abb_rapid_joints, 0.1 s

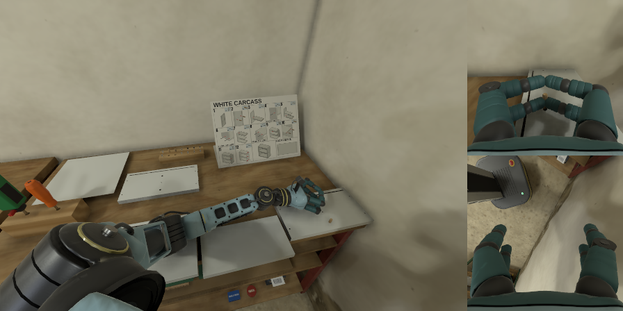R joints 109 70 -92 133 -75 97 -102, 346 -228 191, 0 0 -100, 97 -24 0, 112, tips 19 -66 131, 19 66 131, -19 66 131, -19 -66 131. L joints 26 24 -38 81 -77 16 -159, 636 43 63, 71 -69 -10, -70 -72 0, 0, tips 19 6 109, 19 -7 108, -19 -7 108, -19 7 108. Torso joints 681. Base. Head 37 38. Camera 123 51 554, 63 47 -61, 60 -80 0
T_ROB_R: MoveAbsJ [108.6,70.3,-91.6,132.8,-74.7,97.1,-102.5], vmax, fine, tool0;
T_ROB_R: g_MoveTo 111.7;
T_ROB_R: Set_thumb [18.7,-65.9,130.7];
T_ROB_R: Set_index [18.6,66.2,131.1];
T_ROB_R: Set_middle [-18.6,66.0,131.1];
T_ROB_R: Set_ring [-18.6,-66.2,131.1];
T_ROB_L: MoveAbsJ [26.3,24.2,-37.9,81.5,-77.4,15.6,-159.3], vmax, fine, tool0;
T_ROB_L: g_MoveTo 0.0;
T_ROB_L: Set_thumb [18.6,6.2,108.6];
T_ROB_L: Set_index [18.6,-7.0,108.4];
T_ROB_L: Set_middle [-18.6,-7.3,108.3];
T_ROB_L: Set_ring [-18.6,7.1,108.3];
Set_torso [680.7];
Set_base [0.0,0.0,0.0];
Set_head [36.6,37.7];

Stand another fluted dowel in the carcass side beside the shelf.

T_ROB_R: Set_thumb [18.7,-66.3,130.8];
T_ROB_R: Set_index [18.6,66.6,130.9];
T_ROB_R: Set_middle [-18.6,66.6,130.9];
T_ROB_R: Set_ring [-18.6,-66.6,130.9];
T_ROB_L: MoveAbsJ [26.1,23.9,-37.6,81.2,-77.1,15.7,-160.0], vmax, fine, tool0;
T_ROB_L: Set_thumb [18.6,6.1,108.7];
T_ROB_L: Set_index [18.6,-5.9,107.8];
T_ROB_L: Set_middle [-18.6,-5.3,107.2];
T_ROB_L: Set_ring [-18.6,5.2,107.2];
Set_base [-0.1,0.1,0.0];
